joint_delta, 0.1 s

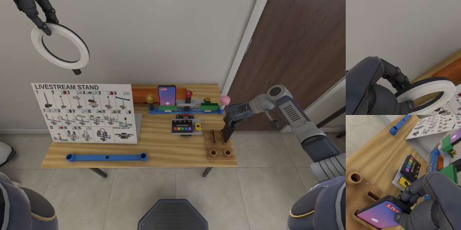R joints 57 55 -77 59 94 -79 -99, 500 -284 159, 9 3 -100, -2 100 3, 3, tips 15 36 123, 24 53 125, 6 54 125, -10 43 56, -22 42 51. L joints 55 97 -52 71 74 -92 14, 577 362 578, 0 0 -100, -100 -1 0, 16, tips 16 -30 125, 24 -61 126, 7 -62 125, -10 -43 56, -22 -42 51. Torso joints 714. Base. Head 0 55. Camera 107 0 804, 57 0 -82, 0 -100 0

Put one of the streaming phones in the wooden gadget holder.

R497490499487495507487497t509549466i492471483m498475483r500500500l501499501 L500500500500500500500485t505471489i497517493m499512495r500501500l501500500
